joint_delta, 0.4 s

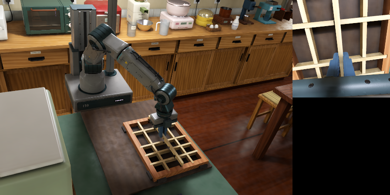R joints 11 43 41 86 -25 59 -146, 609 178 859, 0 10 -99, -1 99 10, 8. Torso joints 405. Base. Camera 1312 -317 1627, -72 40 -56, 41 91 12

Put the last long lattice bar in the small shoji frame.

R501504496513496485504492 B500500500
